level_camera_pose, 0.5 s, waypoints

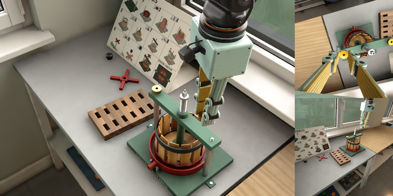R 137 601 554, -1 100 1, -26 -2 96, 28. Base. Camera 906, -1 71 71, 100 1 0
R534650388499600501474498596028 B500500500

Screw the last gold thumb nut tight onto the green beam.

R536669386500600501470500595018 B500499500
